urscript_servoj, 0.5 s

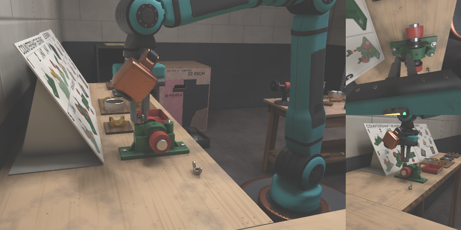R joints -20 4 99 0 76 -83, 660 223 99, 1 0 -100, -97 -23 -1, 16. Camera 690 877 310, -16 -94 -30, -99 16 3
servoj([-0.3561, 0.0777, 1.7288, 0.0012, 1.3256, -1.4453])
rq_move(218)

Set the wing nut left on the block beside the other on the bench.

servoj([-0.3548, 0.0806, 1.7201, 0.0046, 1.3392, -1.6434])
rq_move(255)
